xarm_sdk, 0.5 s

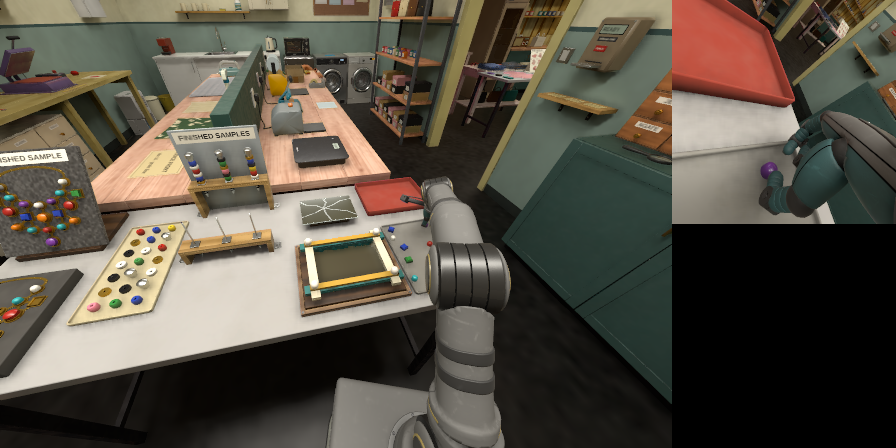R 637 -55 22, 0 0 -100, 86 -50 0, 13, tips 15 21 90, 15 58 92, 5 37 62. Base. Head 8 42. Camera 39 170 528, 73 10 -68, 14 -99 0
arm.set_servo_cartesian([636.6, -54.5, 21.9, 179.8, -0.3, 59.8])
arm.set_gripper_position(141)
arm.move_thumb(14.6, 21.4, 89.9)
arm.move_index(14.5, 58.1, 91.8)
arm.move_middle(5.3, 36.6, 62.4)
base.move(0.0, 0.0, 0.0)
head.move(8.0, 41.9)

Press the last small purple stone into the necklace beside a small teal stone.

arm.set_servo_cartesian([636.5, -54.5, 7.5, 179.8, -0.3, 59.8])
arm.set_gripper_position(64)
arm.move_thumb(14.6, 26.4, 90.9)
arm.move_index(14.5, 52.0, 91.8)
arm.move_middle(5.3, 36.7, 61.8)
